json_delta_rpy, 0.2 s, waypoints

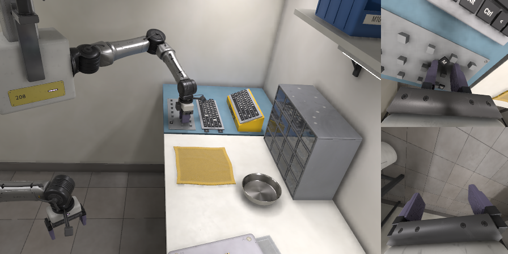R 561 -84 695, 0 0 -100, 0 -100 0, 94. L 298 606 771, 0 0 -100, 95 -32 0, 30. Camera 1301 -225 1591, -63 55 -55, 61 79 9

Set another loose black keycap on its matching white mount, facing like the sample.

{"right": {"position": {"x": 0.0, "y": 0.2, "z": -0.1}}, "left": {"position": {"x": -0.4, "y": 0.9, "z": -4.0}}}
